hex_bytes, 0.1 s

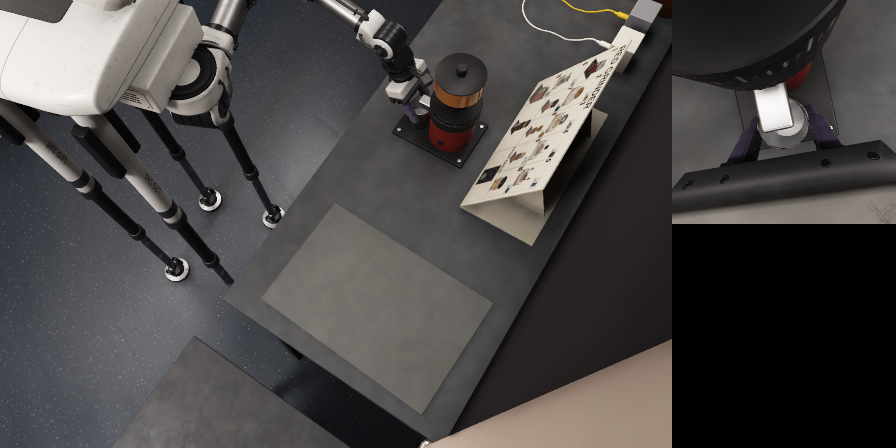R 108 1271 830, 35 90 -24, -57 0 -82, 54. Base. Camera 1324, -8 92 38, 100 8 0

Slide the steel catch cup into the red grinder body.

8007FB8078008008009A1800800800
